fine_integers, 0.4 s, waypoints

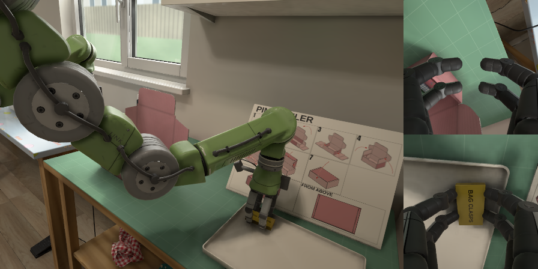R 530 -405 18, 0 0 -100, 99 15 0, 35, tips 18 -25 146, 18 25 146, -18 25 146, -18 -26 146. L 404 228 133, 10 4 -99, 48 87 8, 21, tips 19 19 131, 18 -18 130, -18 -19 130, -18 19 130. Base. Camera 8 -584 417, 75 57 -33, 63 -77 9
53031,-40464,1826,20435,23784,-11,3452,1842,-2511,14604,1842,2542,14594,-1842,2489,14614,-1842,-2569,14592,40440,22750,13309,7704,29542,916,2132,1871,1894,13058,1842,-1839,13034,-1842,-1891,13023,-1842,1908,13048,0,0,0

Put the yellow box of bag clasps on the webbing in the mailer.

52207,-38318,6767,19000,24968,8,1984,1842,-1160,14153,1842,578,13935,-1842,524,13953,-1842,-617,13947,40437,22753,13316,7705,29542,923,2156,1866,1976,13154,1842,-1863,13046,-1842,-1873,13027,-1842,1979,13132,-37,61,0
